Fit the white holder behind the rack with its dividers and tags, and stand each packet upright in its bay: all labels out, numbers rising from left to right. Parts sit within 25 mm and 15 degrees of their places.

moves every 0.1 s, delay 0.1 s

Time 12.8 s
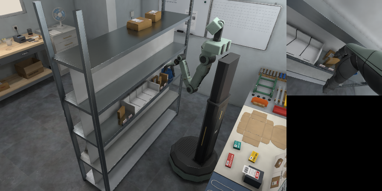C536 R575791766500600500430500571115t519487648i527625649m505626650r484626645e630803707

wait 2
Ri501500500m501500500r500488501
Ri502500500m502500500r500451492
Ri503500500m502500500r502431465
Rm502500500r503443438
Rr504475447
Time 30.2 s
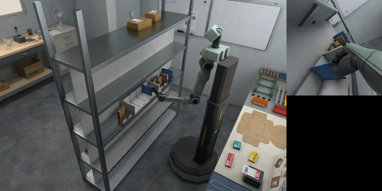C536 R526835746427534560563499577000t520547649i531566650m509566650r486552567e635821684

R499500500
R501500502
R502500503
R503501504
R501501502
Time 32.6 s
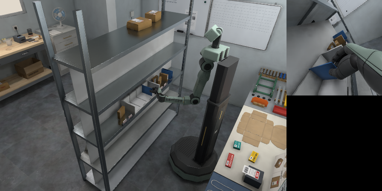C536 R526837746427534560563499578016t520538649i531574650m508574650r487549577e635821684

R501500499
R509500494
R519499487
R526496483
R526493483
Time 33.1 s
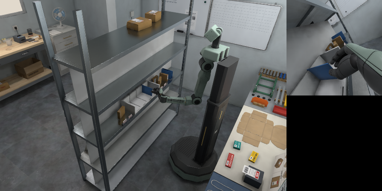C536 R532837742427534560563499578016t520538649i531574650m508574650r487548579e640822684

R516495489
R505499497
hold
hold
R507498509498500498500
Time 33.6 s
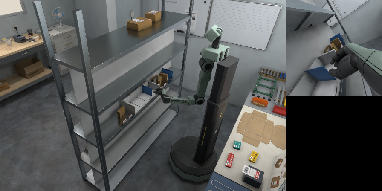C536 R537835739427534560563499578016t520538649i531574650m508574650r487548579e647822684

R515496521496500497500
R523493533494500496500
R529490542493500495500
R532488544493499495500
R532488543494499495500
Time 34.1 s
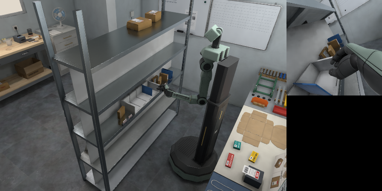C536 R548832754430545555562502578016t520538649i531574650m508574650r487548579e654822683

R530489541495500496500
R528492540497500497500
R528494540498500498500
R528496540498500499500
R528498540499500499500
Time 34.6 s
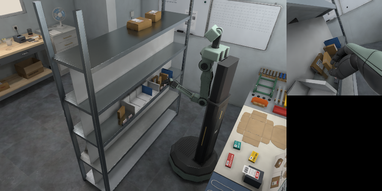C536 R564828777431553549561506579016t520538649i531574650m508574650r487548579e657821678

R529500540500499500500
R530501539
R532501538501500501500
R534501537502500501500
R536502537503500501500
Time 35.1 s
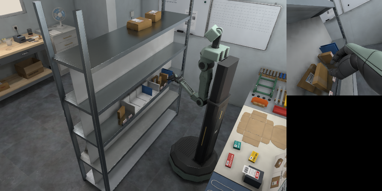C536 R581828798429553547558507581016t520538649i531574650m508574650r487548579e653821676

R537503539503500502500
R537503543503500502500
R536505547504500502500
R534507550505500503500
R530509551505501503500
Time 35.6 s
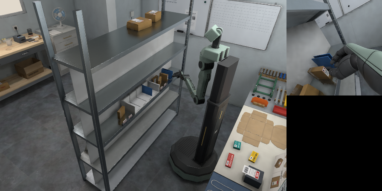C536 R600830821426547548556504583016t520538649i531574650m508574650r487548579e647822683

R525509550505501503500
R516509541504500503500
R507509529504501502500
R502506516503501501500
hold
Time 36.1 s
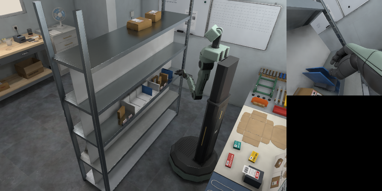C536 R609834843423538551556500583016t520538649i531574650m508574650r487548579e645821701

hold
R499500500
hold
hold
R498500501
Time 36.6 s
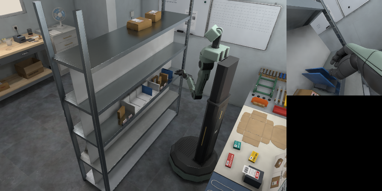C536 R609834843423538552556500583016t520538649i531574650m508574650r487548579e645820702

hold
hold
hold
R493503503
R486506507500501501500
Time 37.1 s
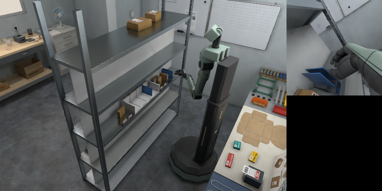C536 R608834844423538552556500583016t520538649i531574650m508574650r487548579e645820702

R483507509
R482505510
R484503510
R486502509
R492500505
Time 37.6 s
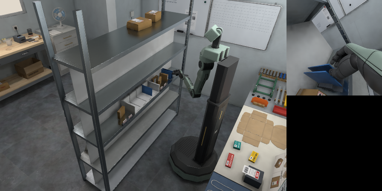C536 R599837849423537552557500582016t520538649i531574650m508574650r487548579e643819708

hold
R500500500t499500500
hold
R500500500t499503500i500497500m500498500
Rt500506500i500494500m500494500
Rt500506500i500494500
Rt500506500i500494500m500494500
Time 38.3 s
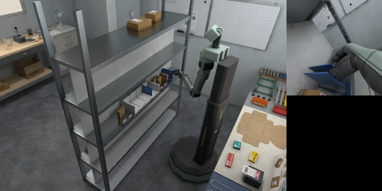C536 R598837850423537552557500582010t519542649i531571650m508571650r487548579e642819709

Rt500506500i500494500m500494500
Rt500501499m500499499
Rt501508497i499496498m499497498r500500499
Rt502515494i498494497m499494496r500500496
Rt502520493i498493496m499492496
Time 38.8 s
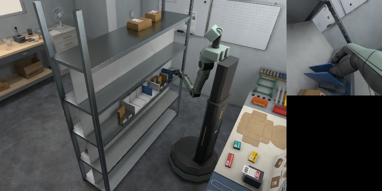C536 R598837850423537552557500582002t519545649i531565651m508567650r487548579e642819709

Rr500500496
Ri498491497r500500497
Rm500492496r500500497
Rr500501497
hold
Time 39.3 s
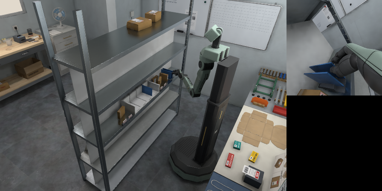C536 R598837850423537552557500582000t519547648i530565650m508566650r487549573e642819709

R500498500r500501497
R500489500
R500478499r500501497
R500472499
R501470498
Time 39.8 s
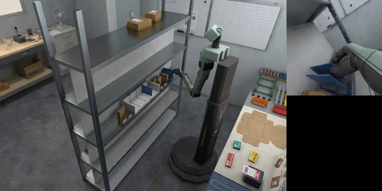C536 R598832850424537553557500582000t519547649i530565650m509566649r487550569e642819709

R510472493502502499500
R522476485504505497500
R531477473505507494500
R535475464506508491500
R529474458506509488500
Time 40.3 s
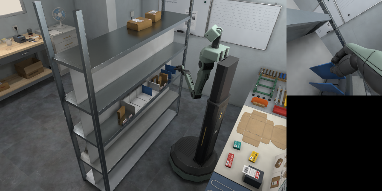C536 R607818843429539559562493578000t519547648i530565650m509566649r487551568e644820702

R518475456505509486500
R503480461502509486500
R491485467500508486500
R485488470499508486500
R480493471499508485500
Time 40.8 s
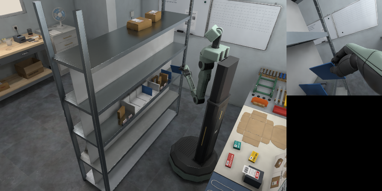C536 R615806822452550572570472566000t519547648i530565650m509566649r487551568e647822684

R476496471499507485500
R471497472499505487500
R463498473500503491500
R456499473500501494500
R451500473500499497500
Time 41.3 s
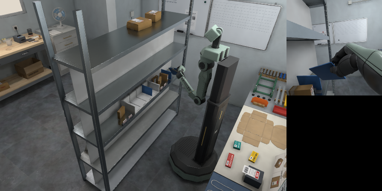C536 R602804806475560576569456557000t519547648i530565650m509566649r487551568e648822683

R447500472501497500500
R445499471501495503500
R446499471500494504500
R447499469500494505500
R449500467500494506500
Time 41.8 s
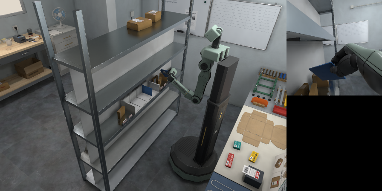C536 R575803790471558576567455559000t519547648i530566650m509566649r487551568e641822687

R450500465500493507500
R452499463499493507500
R454498460499493507500
R455499458498493507500
R457499457498493508500
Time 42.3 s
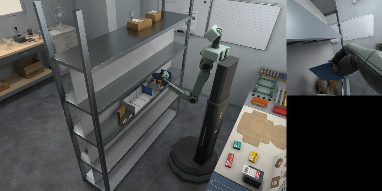C536 R548802770457553573566463566000t519547648i530566650m509566649r487551568e631821688

R459499455498493508500
R461500453498492507500
R463500451497492507500
R465501450497493507500t502517494i498490496m499493497r500501500
R467501449497493507500
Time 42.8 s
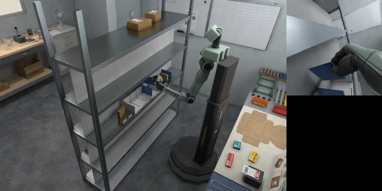C536 R526801745441548565562475574000t519547648i530566650m509566649r487551568e622819684

R470503450497493507500
R473505454497494506500
R479508466497495504500
R486510480498496503500
R492506491
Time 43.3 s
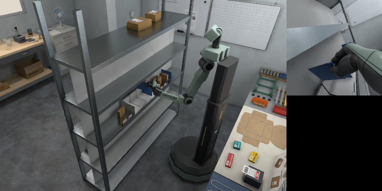C536 R511803721430543557557485581000t519547648i530565650m508566650r487552568e614816678

R497502497
hold
hold
hold
hold
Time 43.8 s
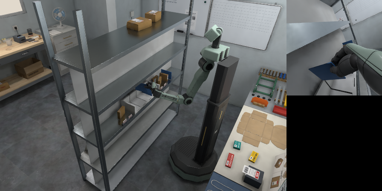C536 R509804718428542555556487582000t519547648i530565650m508566650r487552568e614816677

R501500500
hold
R501499499
hold
R500500500
hold
R500501500500501501500
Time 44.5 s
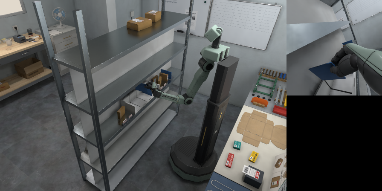C536 R509804718428542555556487582000t519547648i530565650m508566650r487552568e614816677

R499503500501503501500
R499504499502505501500
R499505499502506502500
R499505500502504502500
R499505501
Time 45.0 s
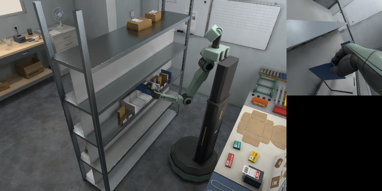C536 R509806718431540561561486578000t519547648i530565650m508566650r487552568e612815676

R500506501
R500505500
R500503499
R499501498
R498501497
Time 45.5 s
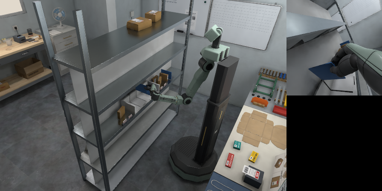C536 R508809718432538562562486577000t519547648i530565650m508566650r487552568e611815676

R498500497
R498499498
R498500498
R501501500498500501500
R504502505495500503500
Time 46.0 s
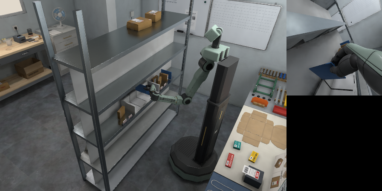C536 R507809717432538562562486577000t519547648i530565650m508566650r487552568e610815675

R507504510493500505500
R507506511493500506500
R505505507495500505500
R503503503497500502500
hold
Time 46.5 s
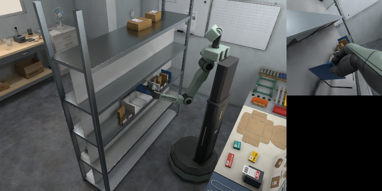C536 R510811720429539558563499578000t519547648i530565650m508566650r487552568e614816678

hold
R499507500
R499516500501500501500
R500526500502500502500
R500533499502500503500
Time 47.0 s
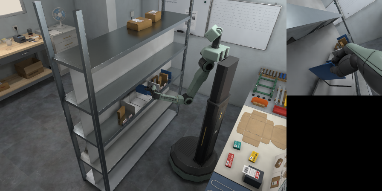C536 R510815721428539558563500578000t519547648i530565650m508566650r487552568e615817678

R501535500501500503500
R501533501501500502500
R501525502501500501500
R501517501
R500510501
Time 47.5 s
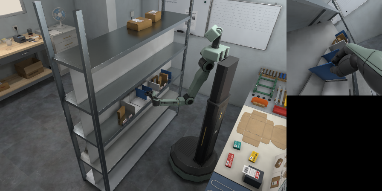C536 R510832721427534559563500578000t519547648i530565650m508566650r487552568e618818678

R499506500
R499503499
R499501498
R498500498
R498500497
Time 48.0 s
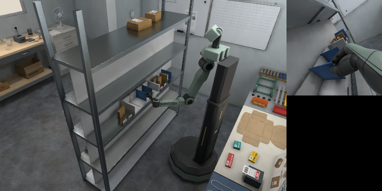C536 R510835721427534559563500578000t519547648i530565650m508566650r487552568e617817678

R498500497
hold
R499500499t501515495
R501500501
R502500503
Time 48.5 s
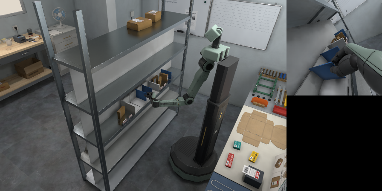C536 R509835720427534559563500577000t519548648i530566650m508567650r487552568e617817678

R502501504
R501502502
R500503499
R499503499t501517494
R499503499
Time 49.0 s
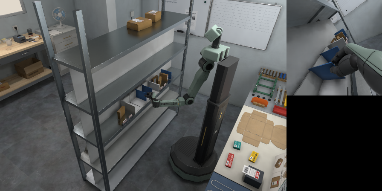C536 R510836721427534559563501578000t519547649i530565650m508566650r487552568e618817678

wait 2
R500501500
hold
Rt501513496i499492497m500495498
Rt500504499i500497499m500498499
Rt500499500i500501500m499500500
Rm500501500
Rt500499500i499501500
Rm500501500
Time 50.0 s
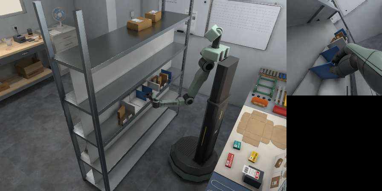C536 R510837721427534559563501578003t519545649i531567650m508568650r487552568e617817678

Rt500497500i500503500m500503500
Rt500493499i500506499m500507499r500499503
Rm500505500r500497507
Rt500496500r500497508
Rr500499507
Rr500500505
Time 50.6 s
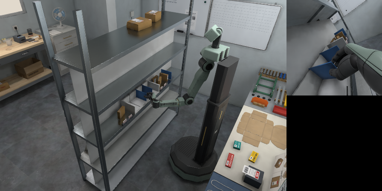C536 R509837721427534559563500578016t519538648i530573650m508574650r487549574e617817678

R502500499t500501500
R510499494
R519499488r500500501
R525496483
R526493482i501500500
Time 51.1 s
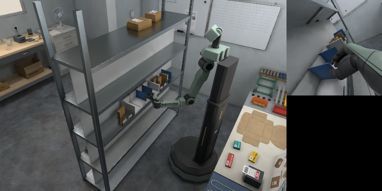C536 R514837718427534559563501578016t519539649i530573650m508574650r487549579e621818678

R516495489
hold
hold
hold
R507499509498500499500
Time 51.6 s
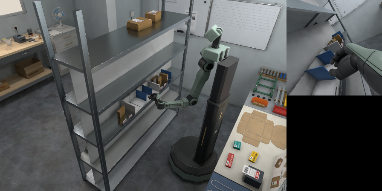C536 R521835713427534559563501578016t519539649i531573650m508574650r487549580e627820678

R515499520496499497500
R523498532495498495500
R530497542493498494500
R534497547492498494500
R535496548492498493500
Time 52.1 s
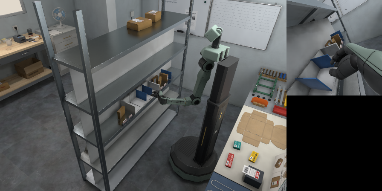C536 R530835726428544554561503579016t519539649i531573650m508574650r487549580e638822683

R536496547493498493500
R535496545494499495500
R533497543495500496500
R532497542496500496500
R531497541497500497500
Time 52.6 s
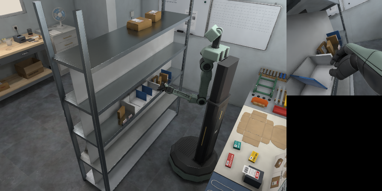C536 R549834751432559544558508581016t519539649i531573650m508574650r487549580e654822683

R531497540497500498500
R531498539
R531498539499501499500
R531498539
R532498539501501500500
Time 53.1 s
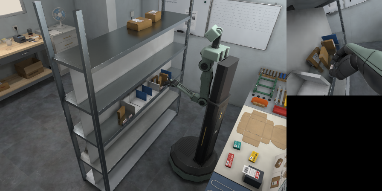C536 R566832773433563539557510581016t519539649i531573650m508574650r487549580e657821677

R533498539502501500500
R534499540502501500500
R534499541503502501500
R535500543504502502500
R535501545505501502500
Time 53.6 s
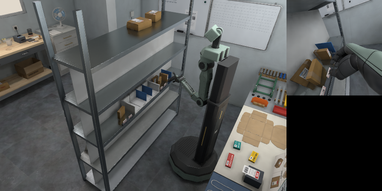C536 R584831794433562541557509581016t519539649i531573650m508574650r487549580e652821676

R535501548505501502500
R534502550506501503500
R531503550506500503500
R525505550506500503500
R516506545506501503500
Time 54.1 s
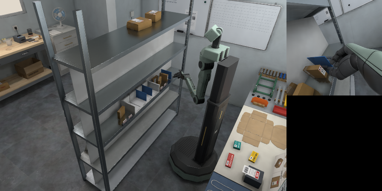C536 R602831821429554545556504583016t519539649i531573650m508574650r487549580e646822686

R505508533505501502500
R497507519504501502500
R496503508
R498501502
hold
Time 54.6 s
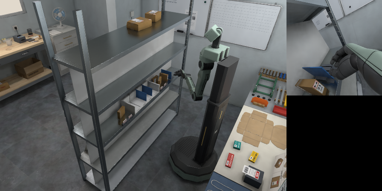C536 R606834836427547549556500583016t519539649i531573650m508574650r487549580e645821697

R500501500
hold
hold
R493502503
R486504508
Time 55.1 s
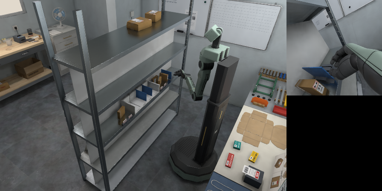C536 R605834836427547550557500583016t519539649i531573650m508574650r487549580e645821697

R482505511
R480505512
R481505511
R483502510
R490501506
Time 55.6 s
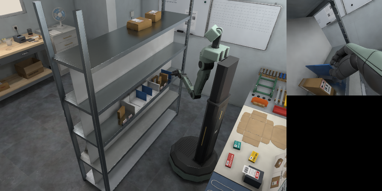C536 R595837842427547550556500583016t519539649i531573650m508574650r487549580e642820703

R496500503
R500500500
hold
hold
hold
Rt500503500i500498500m500497499
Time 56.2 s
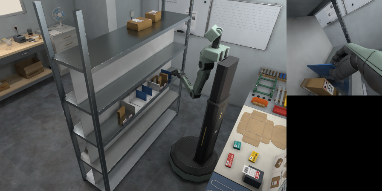C536 R593837843427547550556500583016t519539649i531573650m508574650r487549580e641820705

Rt500505500i500496500m500494499
Rm500495500
Rt500505500i500496500m500496500
Rt500504500i500496500m500496500
Rt500504500i500496500m500495500
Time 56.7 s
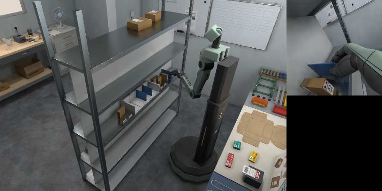C536 R593837843427547550556500583004t519545649i531568650m508568650r487549580e641820705

Rt500499500i499495500m500501500
Rt500502499i499499500m500499499
Rt501508497i499498499m500496498r500500499
Rt502516495i499496498m499493497r500500496
Rt502520493i498492497m499491496
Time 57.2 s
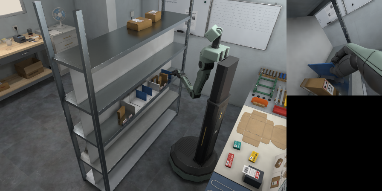C536 R593837843427547550556500583001t519546648i531566650m508566650r487549579e641820705

Rt502518494r500500496
Rr500500497
Rr500500497
Rr500501497
hold
Rr500501497
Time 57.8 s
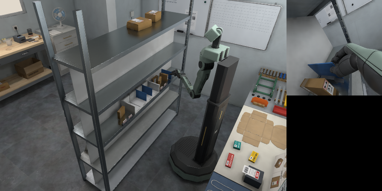C536 R593837843427547550557500583000t519547648i530566650m508566650r487549572e641820705

hold
R500496500t501517494r500501497
R500486500
R499475500
R499467499r500501499
R497463495500499499500
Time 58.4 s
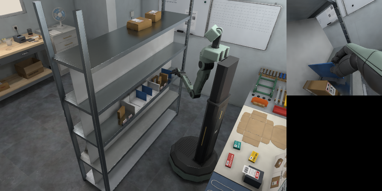C536 R593831843427547550557500582000t519547648i530566650m508566649r487551568e641819706

R492459485501500498500
R486460474501500498500
R480466461500500498500
R475472452500500498500
R473479449501500498500
